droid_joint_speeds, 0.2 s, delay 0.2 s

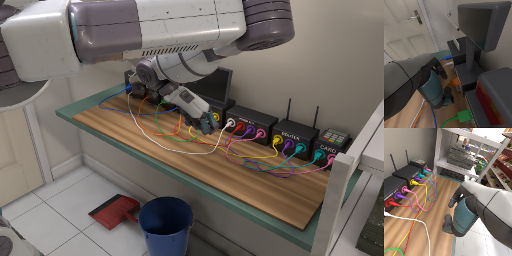R joints 106 40 -125 123 -119 100 5, 544 -244 148, 27 -3 -96, -5 -100 2, 13, tips 24 35 133, 26 82 135, 9 54 93. L joints 96 26 -121 89 -119 91 -5, 729 206 71, 33 5 -94, 12 -99 -1, 13, tips 24 -35 133, 26 -82 135, 9 -54 93. Torso joints 557. Base. Camera -223 -839 730, 66 55 -51, 64 -77 0

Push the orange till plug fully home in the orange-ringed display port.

[0.00, 0.00, 0.00, 0.01, 0.00, 0.00, 0.01, 0.89, 0.000, 0.000, 0.000, 0.000, 0.000, 0.000, 0.000, 0.000, 0.000, -0.04, -0.02, -0.01, -0.04, -0.02, -0.03, 0.01, 0.89, 0.000, 0.000, 0.000, 0.000, 0.000, 0.000, 0.000, 0.000, 0.000, 0.000, 0.000, 0.000, 0.00]
